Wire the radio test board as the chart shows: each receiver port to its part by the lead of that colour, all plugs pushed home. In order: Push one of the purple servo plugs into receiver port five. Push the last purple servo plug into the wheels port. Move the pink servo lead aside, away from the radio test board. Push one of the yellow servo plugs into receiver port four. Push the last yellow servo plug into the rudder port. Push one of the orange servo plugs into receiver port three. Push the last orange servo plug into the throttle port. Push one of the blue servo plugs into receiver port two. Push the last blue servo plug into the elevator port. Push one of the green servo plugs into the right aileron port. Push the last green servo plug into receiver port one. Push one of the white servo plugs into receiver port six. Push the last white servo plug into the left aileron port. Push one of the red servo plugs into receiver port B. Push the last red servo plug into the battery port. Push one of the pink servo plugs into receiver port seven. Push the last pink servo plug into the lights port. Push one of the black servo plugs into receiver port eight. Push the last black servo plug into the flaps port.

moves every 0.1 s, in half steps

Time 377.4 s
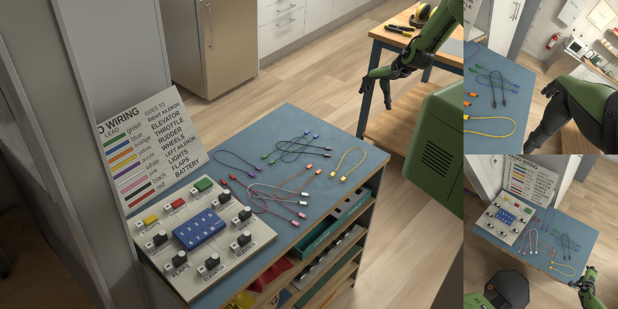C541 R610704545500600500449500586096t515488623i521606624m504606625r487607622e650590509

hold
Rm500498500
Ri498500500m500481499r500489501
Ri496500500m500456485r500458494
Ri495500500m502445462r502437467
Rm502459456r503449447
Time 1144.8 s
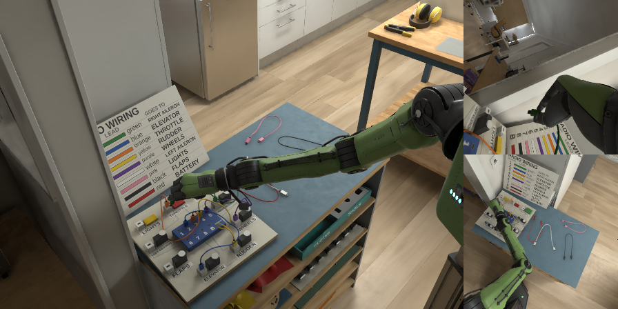C541 R451721454430565530430446452001t515536625i516558626m507545563r490543556e574695466

R499554494531508480500i502487496
R499554496531504480500
R499556496528502478500
R499558494528502476500
R499562494528500476500
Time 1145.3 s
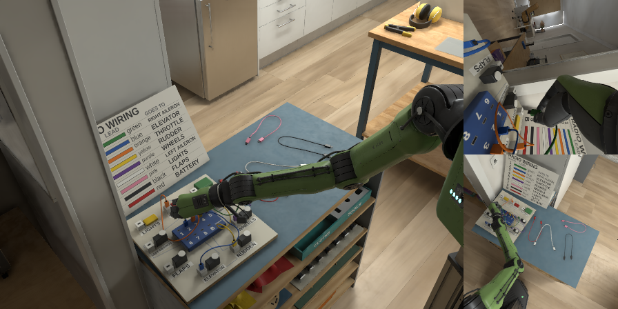C541 R452735454442567547422471445001t515536625i516559627m507545563r490543556e570699455

R497562494528498476500t502514496i503485495
R499558496524496477500t501513496i502486495
R499546496519496482500t501514496i502485495
R500528498510498490500i502486495
hold
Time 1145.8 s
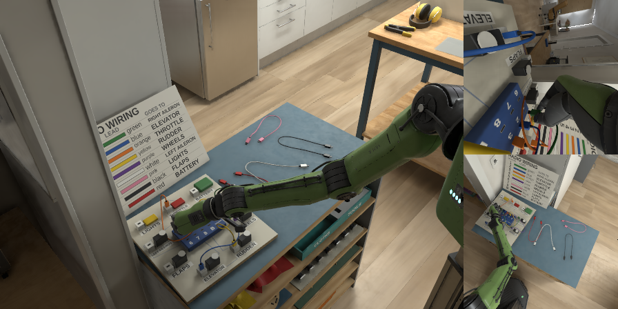C541 R451747454452566558421496439001t514536625i516558626m507545563r490543556e564700447

Rt502514496
R502500500500500500500
hold
R500502500
hold
R498504500
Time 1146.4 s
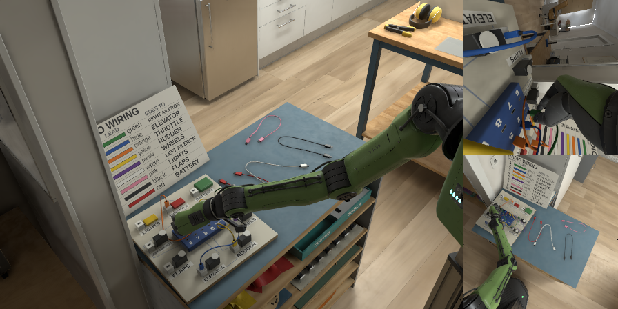C541 R451748454452566558421496439001t515536625i516558626m507545563r490543556e564700447

R498504500
R498504500
R500504500
R498504500
hold
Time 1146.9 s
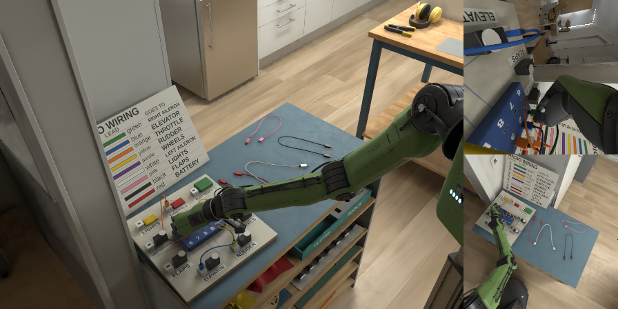C541 R451749454452566558421496439001t515536625i516558626m507545563r490543556e563700446

R496502501
hold
R498504500
R500504500
hold
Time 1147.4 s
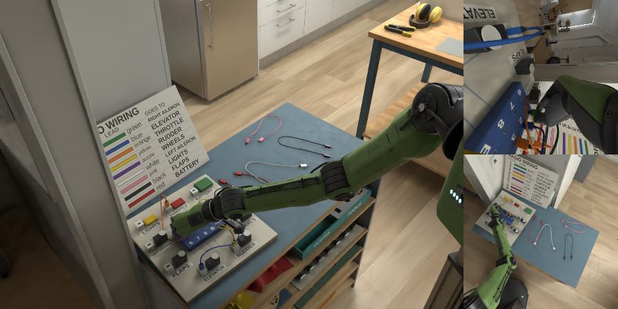C541 R450750454452566558421496439001t514536625i516558626m507545563r490543556e562699446

hold
R500504500
R500506500
Rt503515495
R500506500t504517495i502484495
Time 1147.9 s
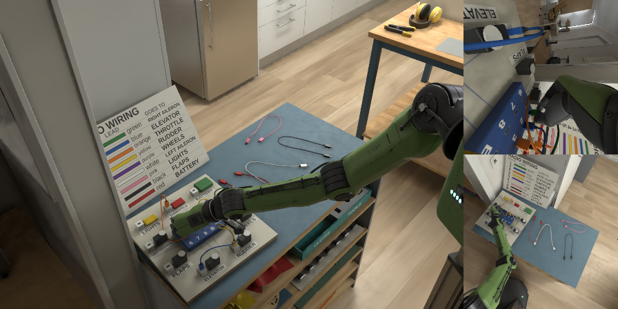C541 R450750454452566558421496439001t514536625i516558626m507545563r490543556e562699446

Rt504519494i502482494
Rt505520493i503480492
Rt505522492i504477491
Rt506524491i505475490
Rt506527489i505473488
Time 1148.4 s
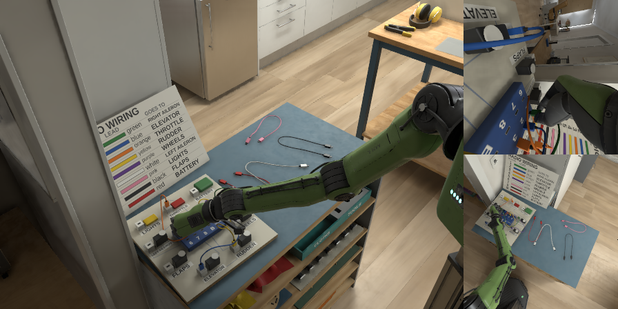C541 R450750454452566558421496439000t514537625i516558627m507545563r490543556e562699446

R502508500t507533485i507467484
R504510501t507534484i507466483
R504514501
R505516503
R505516503500500498500
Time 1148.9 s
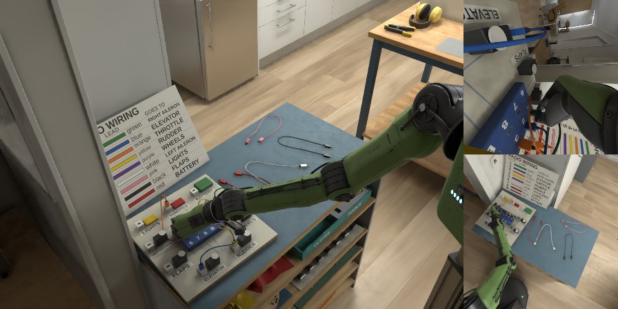C541 R451751454451566558421495439000t513538625i516559627m507545563r490543556e562700446

R505518503
R505518503t509533484
hold
hold
R498502500500500500500
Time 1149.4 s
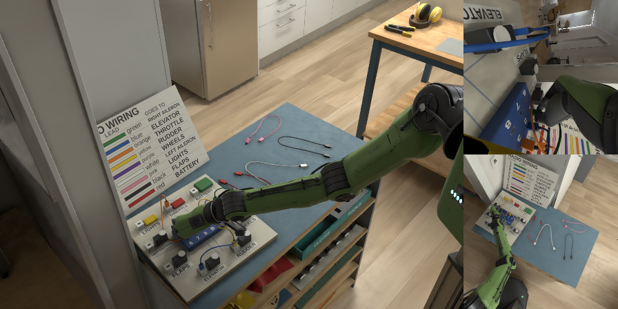C541 R451752454451566558421495439000t513538625i515559627m507545563r490543556e562700445

hold
hold
hold
hold
R500500500
